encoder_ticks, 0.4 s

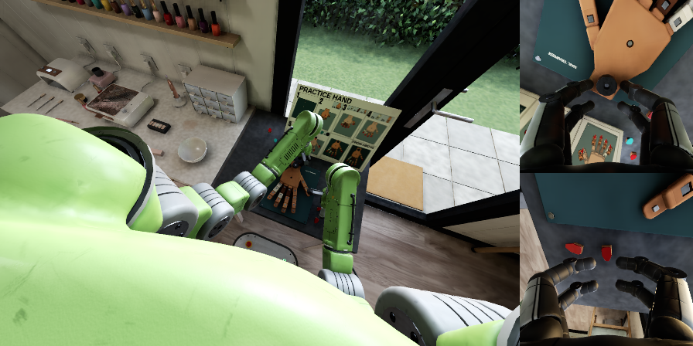R joints -13 -25 44 90 110 151 122, 372 -162 32, -7 -15 -99, 99 11 -8, 25, tips 18 -21 130, 18 20 130, -18 20 131, -18 -20 130. L joints -21 19 17 71 129 136 88, 536 26 50, 0 0 -100, -47 88 0, 37, tips 18 27 147, 18 -26 147, -18 -26 146, -18 26 146. Torso joints 694. Base. Camera 91 23 760, 41 17 -90, 38 -93 0
1896,1759,2545,3072,3294,3761,3431,25,18,-21,130,18,20,130,-18,20,131,-18,-20,130,1814,2265,2240,2861,3513,3600,3044,37,18,27,147,18,-26,147,-18,-26,146,-18,26,146,694,0,0,2048

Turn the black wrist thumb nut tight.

1895,1759,2545,3072,3294,3761,3431,24,19,-21,130,18,20,130,-18,21,130,-18,-20,130,1817,2254,2194,2942,3474,3649,3644,27,18,22,147,18,-21,147,-18,-16,146,-18,17,146,694,0,0,2048
